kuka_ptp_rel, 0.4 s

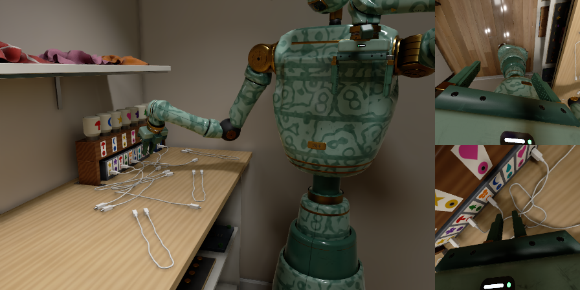R joints 2 24 45 98 34 -121 98, 240 -671 75, -12 -49 -86, -97 24 0, 21. L joints 117 42 -87 133 -101 112 -125, 295 141 359, 0 0 -100, 0 -100 0, 110. Torso joints 406. Base. Camera 1195 317 412, -81 -54 -22, -56 83 0

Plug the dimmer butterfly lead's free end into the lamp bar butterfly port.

R: PTP_REL {A1 7.18, A2 -4.48, A3 1.55, A4 -1.93, A5 -7.05, A6 -7.81, A7 12.86}
L: PTP_REL {A1 -0.11, A2 -0.01, A3 -0.06, A4 0.05, A5 -0.08, A6 -0.09, A7 0.08}
